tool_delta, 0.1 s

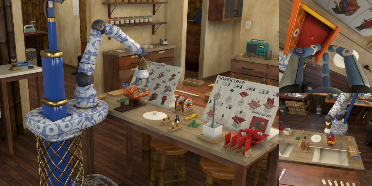R 19 626 2197, -2 100 7, 71 6 -70, 20, tips 0 -23 147, 13 8 146, -13 8 146. Base. Camera 751, 0 28 96, 100 -1 0

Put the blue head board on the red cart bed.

R500500500500500500509t500500500i505503500m495503500 B500500500
